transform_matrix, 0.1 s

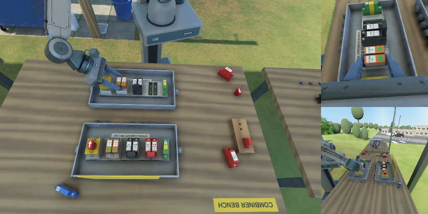R 442 -320 66, 22 68 -70, 95 -31 0, 53. Base. Camera 862 -293 606, -42 18 -89, 31 95 5
matrix: 0.218 0.951 0.218 0.442 0.668 -0.308 0.678 -0.320 0.712 -0.002 -0.702 0.066; gripper: 0.053
base: 0.000 0.000 0.000

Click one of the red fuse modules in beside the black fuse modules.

matrix: 0.218 0.951 0.218 0.442 0.668 -0.308 0.678 -0.321 0.712 -0.002 -0.702 0.070
